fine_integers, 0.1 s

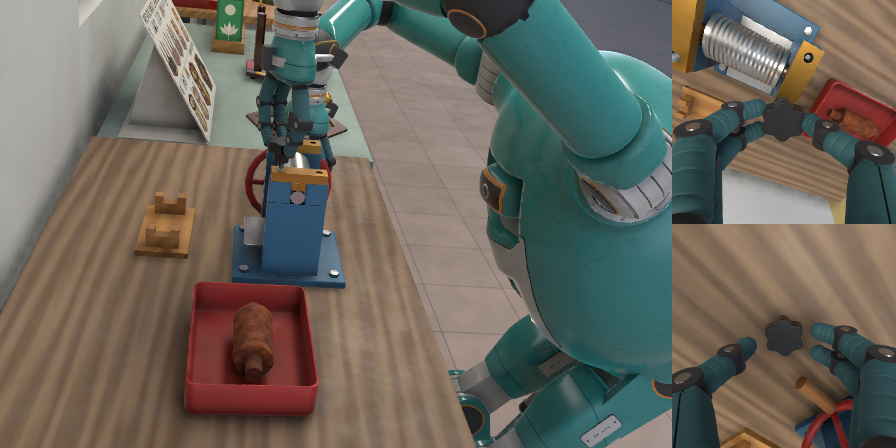R 445 -233 44, 1 1 -100, -76 65 0, 49, tips 0 -34 145, 12 32 146, -12 32 146. L 503 57 219, 1 1 -100, -38 92 0, 30, tips 0 23 144, 12 -24 146, -12 -24 146. Base. Camera 580 1059 590, -15 -89 -44, -99 10 12
44509,-23333,4442,-13133,28431,36,4858,0,-3375,14505,1151,3190,14600,-1152,3194,14632,50315,5738,21890,-6103,30721,101,2970,0,2325,14429,1151,-2353,14606,-1152,-2357,14606,0,0,0

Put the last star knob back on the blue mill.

44506,-23334,3142,-13231,28414,45,3133,0,-2275,14505,1152,2090,14600,-1151,1994,14632,50315,5738,21290,-6085,30719,109,1479,0,-688,13065,1151,57,13686,-1151,157,13692,-9,1,-1
